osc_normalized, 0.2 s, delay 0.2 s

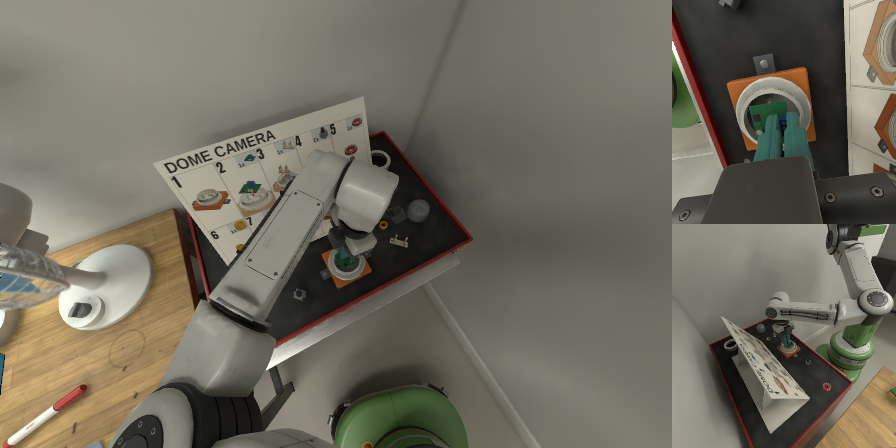R 670 130 72, -4 13 -99, 96 27 0, 8. Base. Head -11 64. Camera 503 183 571, 43 -8 -90, -19 -98 0

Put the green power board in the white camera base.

[-0.002, -0.005, -0.023, 0.000, 0.000, 0.000, 0.86, 0.000, 0.000, 0.000, 0.000, 0.000]
